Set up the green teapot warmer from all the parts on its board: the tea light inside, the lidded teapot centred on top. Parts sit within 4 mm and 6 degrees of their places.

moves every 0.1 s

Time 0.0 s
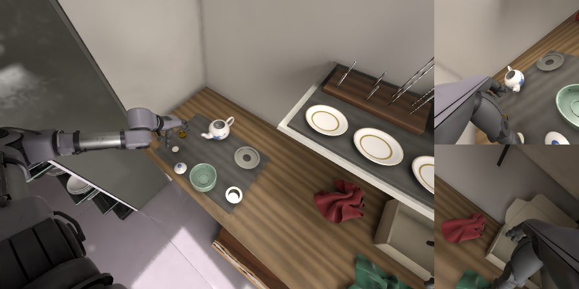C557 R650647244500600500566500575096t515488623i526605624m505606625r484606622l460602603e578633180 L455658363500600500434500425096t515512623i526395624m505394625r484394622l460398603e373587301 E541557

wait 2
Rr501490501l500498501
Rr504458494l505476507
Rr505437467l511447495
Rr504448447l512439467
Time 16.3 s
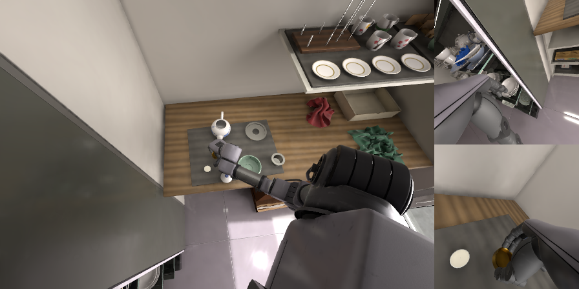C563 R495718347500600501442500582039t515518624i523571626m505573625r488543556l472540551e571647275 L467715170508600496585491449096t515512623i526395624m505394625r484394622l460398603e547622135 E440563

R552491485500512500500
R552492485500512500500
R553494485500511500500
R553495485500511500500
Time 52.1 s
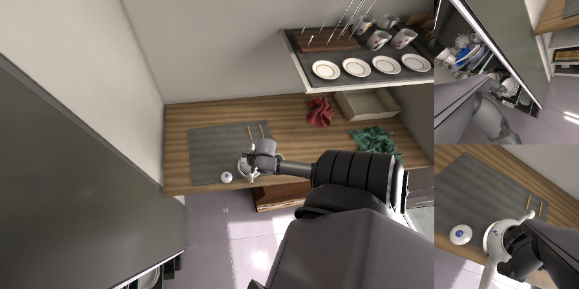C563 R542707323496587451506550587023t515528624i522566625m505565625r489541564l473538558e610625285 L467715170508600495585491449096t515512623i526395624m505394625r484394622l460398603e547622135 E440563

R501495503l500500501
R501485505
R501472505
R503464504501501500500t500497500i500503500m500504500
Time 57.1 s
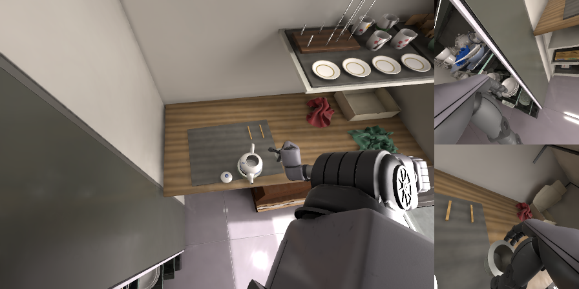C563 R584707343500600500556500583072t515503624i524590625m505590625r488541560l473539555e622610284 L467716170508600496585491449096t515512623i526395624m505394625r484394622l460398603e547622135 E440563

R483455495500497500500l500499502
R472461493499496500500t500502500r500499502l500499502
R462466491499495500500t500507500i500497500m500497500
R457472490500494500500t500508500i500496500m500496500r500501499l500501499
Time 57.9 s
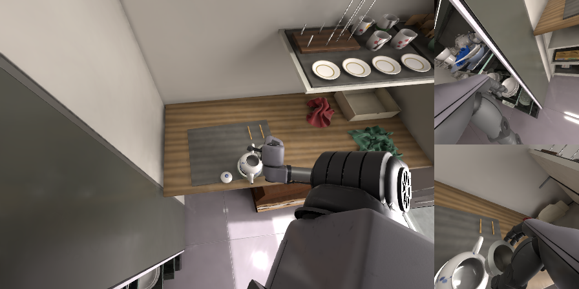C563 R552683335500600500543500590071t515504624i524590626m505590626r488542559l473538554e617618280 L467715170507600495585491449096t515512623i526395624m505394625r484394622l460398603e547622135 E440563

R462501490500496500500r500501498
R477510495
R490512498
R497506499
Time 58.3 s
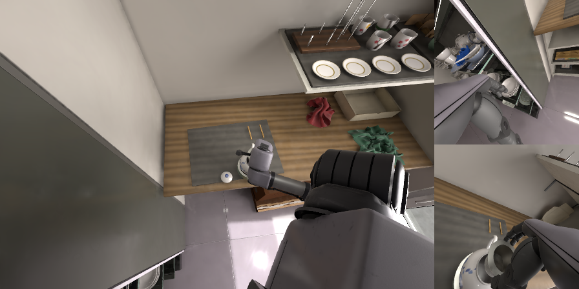C563 R543686333501600500541500591071t515504624i524590626m505590626r488542557l473539553e603633267 L467715170507600495585491449096t515512623i526395624m505394625r484394622l460398603e547622135 E440563

hold
hold
R500504499500499502500
R500509498500499504500
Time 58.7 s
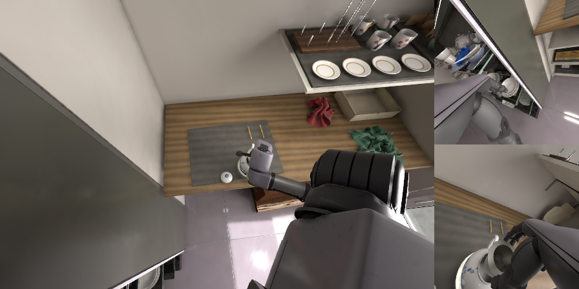C563 R543688333499600500540500592071t515504624i524590626m505590626r488542557l473539553e603633266 L467716170508600495585491449096t515512623i526395624m505394625r484394622l460398603e547622135 E440563

R501519498
R500527499
R499530500
R499527500
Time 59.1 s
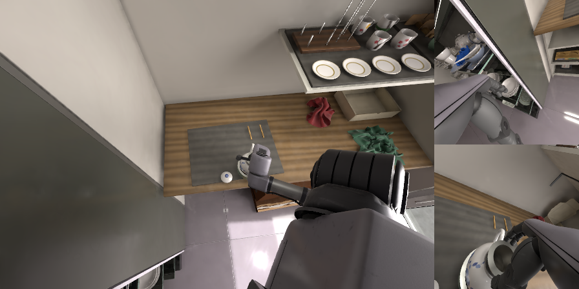C563 R543699332497600500540501592071t515504624i524590626m505590626r488542557l473539553e601634263 L467715170508600495585491449096t515512623i526395624m505394625r484394622l460398603e547622135 E440563

R500520500
R500512500t500506501i500498500l500501499
R500506500t500502500i500499500m500499500l500500499
Rt500499500i500501500m500501500l500499500
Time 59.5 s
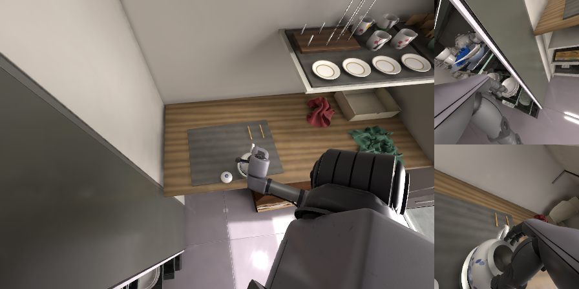C563 R543703332497600500540501592072t515504625i524590626m505591626r488542557l472539552e599636261 L467715170508600495585491449096t515512623i526395624m505394625r484394622l460398603e547622135 E440563

R500501500l500499501
Rt500499500i500501500m500501500
Rt500499500i500501500m500501500
Rt500497500i500503500m500503500
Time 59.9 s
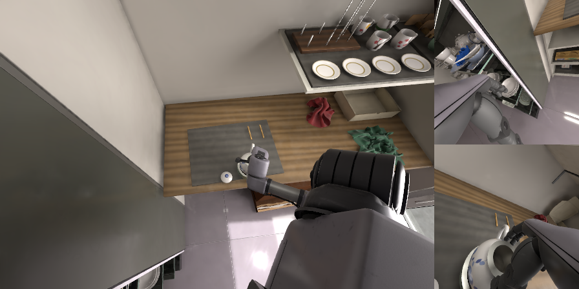C563 R543703332497600500540501592075t515502624i525591626m505592626r488542557l473539553e598636261 L467715170508600495585491449096t515512623i526395624m505394625r484394622l460398603e547622135 E440563

Rt500494500i501506500m500506500r500499502l500500502
Rm500505500r500499505l500499504
Rr500498506l500499505
R500498500r500499505
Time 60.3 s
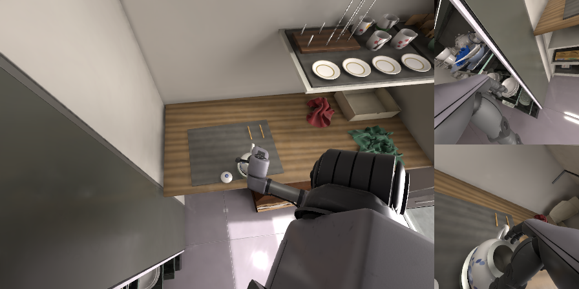C563 R543703332497600500540501592086t515496624i525597626m505597626r489541563l473538558e599636261 L467715170508600495585491449096t515512623i526395624m505394625r484394622l460398603e547622135 E440563

R500491500r500499504l500500502
R499482499t500502500m500499500l500500501
R491478497501495500500t500506500i500496500m500495500l500500501
R482479493501490500500t500509500i499493500m500492500
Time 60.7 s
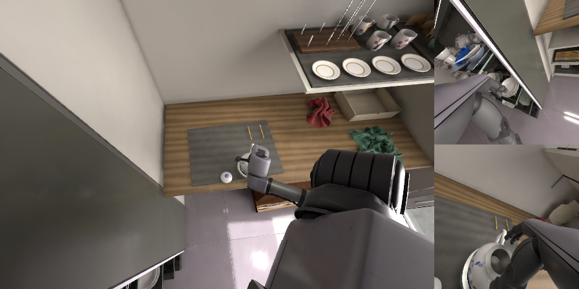C563 R541697332497600501538501593083t515498624i525596626m505596626r489540566l473538559e600635261 L467716170508600496585491449096t515512623i526395624m505394625r484394622l460398603e547622135 E440563

R475488490500486500500t500510500i499490500m500490500
R473498490500483499500t500511500i499490500m500489500
R474504490500482499500t500511500i499490500m500489500
R476506490500482500500t500511500i499490500m500489500
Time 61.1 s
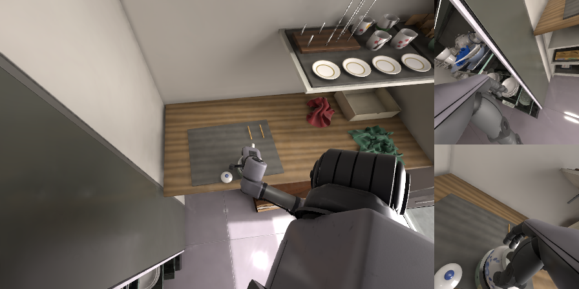C563 R531695328498600500516500599057t515511624i524584626m505583626r489540566l473538559e593638254 L467715170508600495585491449096t515512623i526395624m505394625r484394622l460398603e547622135 E440563

R478506491500483500500t500510500i499490500m500490500
R480507492500483500500t500502500i500495500m500495500
R480508492500482500500t500502500i500495500m500496500
R481510493500482500500t500499500
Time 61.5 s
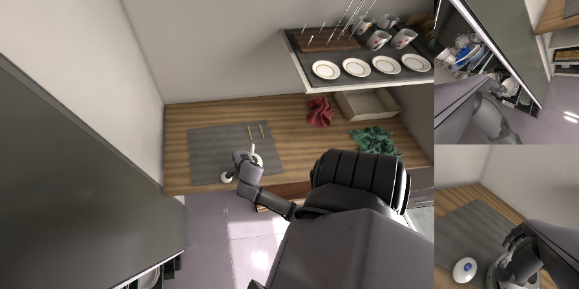C563 R521698324499600500486500599040t515518624i523574626m505573626r489540566l473538559e589640249 L467715170508600495585491449096t515512623i526395624m505394625r484394622l460398603e547622135 E440563

R482512493500483500500t501505499i500495499m500497499r500500499l500500499
R483515493500482500500t500502500i500499500m500499500r500500501l500500501
R485518494500482500500t500502500l500500501
R487521495500482500500i500501500m500501500r500500501
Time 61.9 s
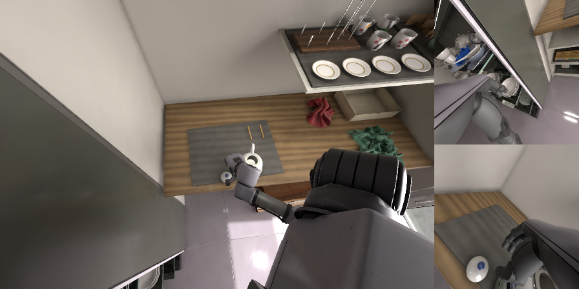C563 R514705321500600500461500592036t515521624i523572626m505572625r489540566l473538560e586641248 L467715170508600495585491449096t515512623i526395624m505394625r484394622l460398603e547622135 E440563

R489524496500483500500
R491527497500484500500l500500499
R495525498500488501500
R498520499500492501500
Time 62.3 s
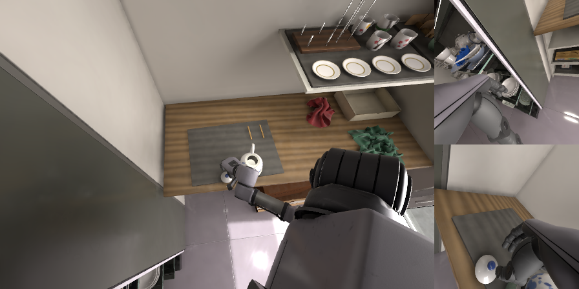C563 R511716320500600500443500582036t515521624i523572625m505572625r489540566l473538559e584642251 L467715170508600495585491449096t515512623i526395624m505394625r484394622l460398603e547622135 E440563

R500512499500496500500
hold
hold
hold
R500507500
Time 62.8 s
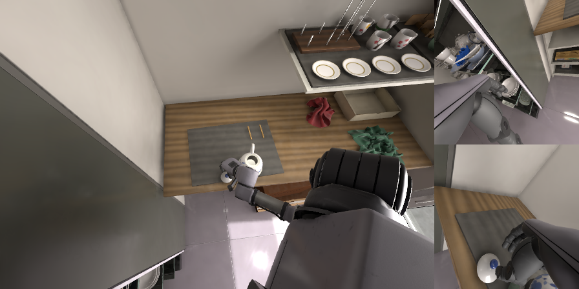C563 R511718320500600500441500581036t515521624i523572625m505572625r489540566l473538559e584642252 L467715170508600495585491449096t515512623i526395624m505394625r484394622l460398603e547622135 E440563

R500515499
R500521499
R500523499t500502500i500498500m500499500
R500520499t500505500i499495500m500495500
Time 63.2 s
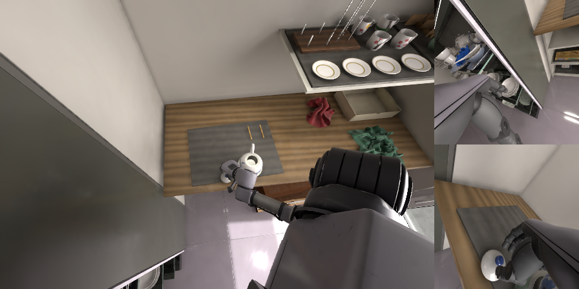C563 R511726320500600500441500581036t515521624i523572625m505572625r489540566l473538559e581643253 L467715170508600495585491449096t515512623i526395624m505394625r484394622l460398603e547622135 E440563

R500513499t500508500i499491500m500492500
R501506500t500510500i499490500m500490500
Rt500506500i499494500m500495500
Rt500504500i500496500m500495500
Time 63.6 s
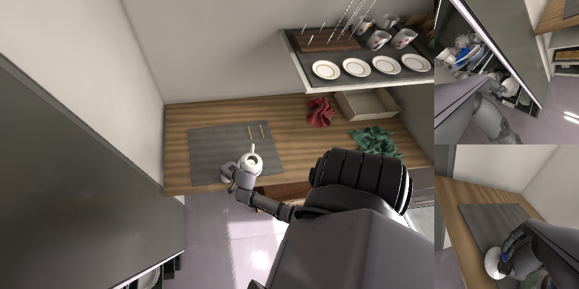C563 R511729320500600500442500581017t515531624i522562626m505563625r489540566l473538559e580644253 L467715170508600495585491449096t515512623i526395624m505394625r484394622l460398603e547622135 E440563

Rt500499500m500499500
R500500500t500504499i500497499m500498499r500500499
Rt501508497i500495498m500497498r500500497l500500497
R500499500t501506498i500497499m500498499
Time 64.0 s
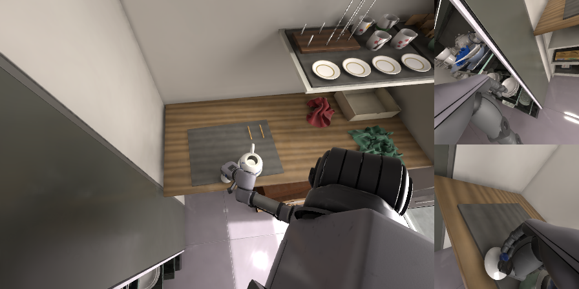C563 R511729320500600500442500581014t515532624i522560625m505561624r489540565l473538558e580644253 L467715170508600495585491449096t515512623i526395624m505394625r484394622l460398603e547622135 E440563

R500491500t501507498i500496499m500497499r500500497
R500480500t501508499i500495499r500500497l500500498
R501465500500503500500t501509498i499494498m500496499r500500497l500500498
R502453501500507500500r500500497l500500498
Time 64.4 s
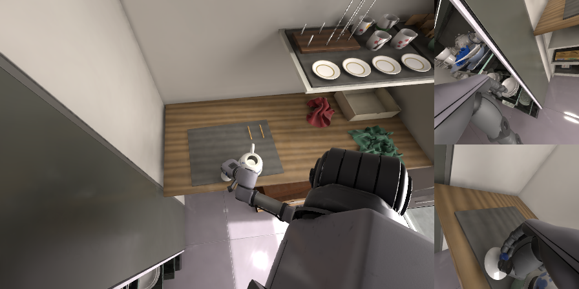C563 R511718320500600500444500583013t515532624i522560625m505560625r489540561l473538555e583643251 L467715170508600496585491449096t515512623i526395624m505394625r484394622l460398603e547622135 E440563

R505449502500511500500t501510497i499493498m500496499r500500497l500501498
R509448504500513500500t501511496m500495498l500501498
R517449508500516500500t501513496i499492498m500494498r500501497l500501498
R525455511500517500500l500501498
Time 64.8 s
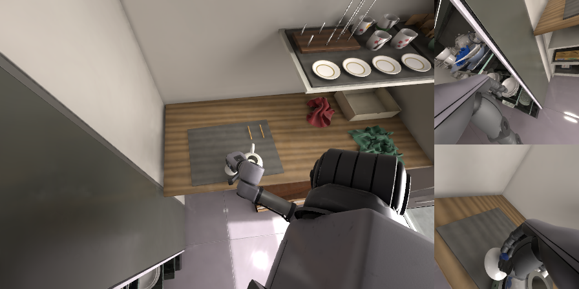C563 R516697322499600500462500593012t515533624i522560626m505560625r488541558l473539552e589639249 L467715170508600496585491449096t515512623i526395624m505394625r484394622l460398603e547622135 E440563

R535466515500517499500
R543477518500516499500r500501499l500501499
R548488521500514499500l500501499
R546496520500512500500t502510497i500494498m500496498r500502499
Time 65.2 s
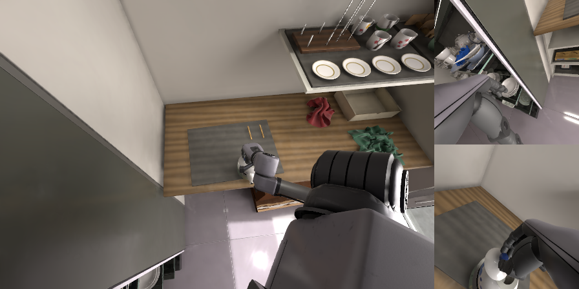C563 R532688328500600500481500598012t515533624i522560626m505560625r488542556l472540551e607630262 L467715170508600496585491449096t515512623i526395624m505394625r484394622l460398603e547622135 E440563

R536501516500508500500t501508498i500495498m500497498
R524504510500505500500t501507498
R511504505m500497499
R503502501500501499500t501509498
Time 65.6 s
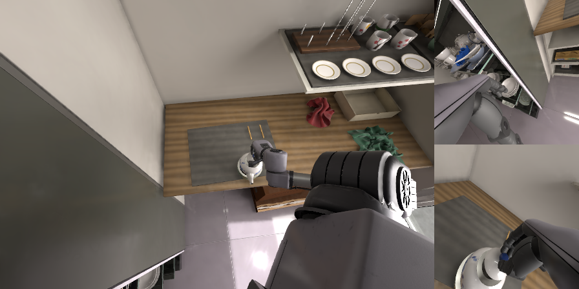C563 R543689333499600500489500599013t515532624i522560625m505560625r488543556l472540551e618619274 L467715170508600496585491449096t515512623i526395624m505394625r484394622l460398603e547622135 E440563

R500500500
hold
R500500500
R500503499502500500500
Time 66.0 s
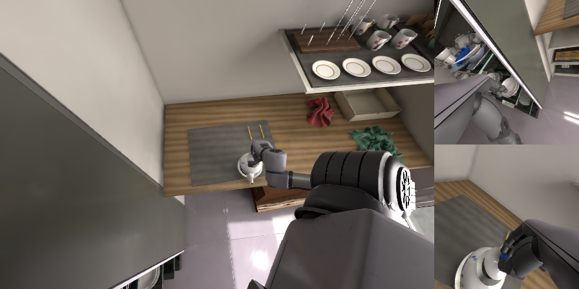C563 R543690333500600500490500599013t515532624i522560625m505560625r488543556l472540551e617619274 L467715170508600495585491449096t515512623i526395624m505394625r484394622l460398603e547622135 E440563

R500507498503500501500
R500511497
R500511499
R500510500t501507498
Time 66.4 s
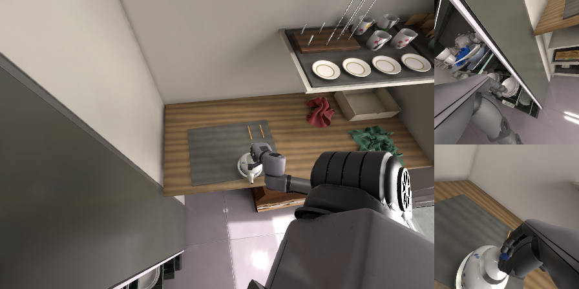C563 R543694332499600502490497599013t515532624i522560625m505560625r488543556l472540551e615622269 L467715170508600495585491449096t515512623i526395624m505394625r484394622l460398603e547622135 E440563

R500508500t501506498i500496499m500497499
R500506500t500502500i500499500m500499500
Rt500499500i500501500m500501500
hold
Ri500501500m500501500
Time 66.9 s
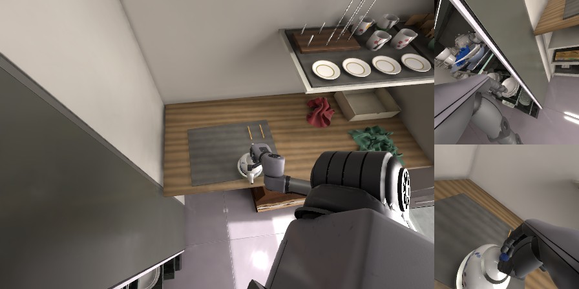C563 R543696332499600502490497599016t515530624i522561626m505561625r488543556l472540551e614623268 L467716170508600495585491449096t515512623i526395624m505394625r484394622l460398603e547622135 E440563

Rt500499500i500501500m500502500
Rt500497500i500503500m500504500
Rt500493500i501507500m500507500r500499503l500499502
Rt500493500i501509500m500508500r500497506l500499504
Rr500497506l500499504
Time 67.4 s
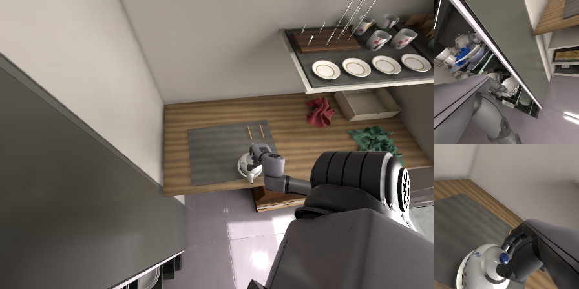C563 R543696332499600502490498599030t515524625i522569625m505569625r488541560l473539553e614623268 L467715170508600495585491449096t515512623i526395624m505394625r484394622l460398603e547622135 E440563

Rt500498500i500503500r500498506l500499505
Rr500500505l500499504
R500493500l500499504
R499484500r500500502
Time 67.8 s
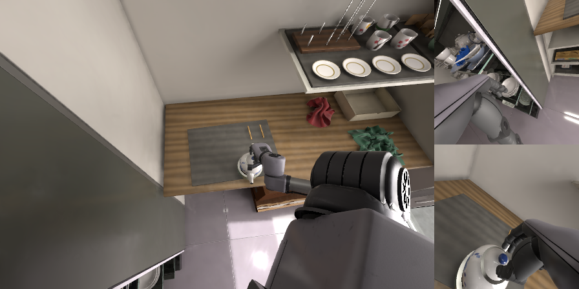C563 R543694332499600502490497599033t514523624i523570625m505571625r489540565l473538559e615622268 L467715170508600495585491449096t515512623i526395624m505394625r484394622l460398603e547622135 E440563

R487478500
R472476500
R459478499
R454482500
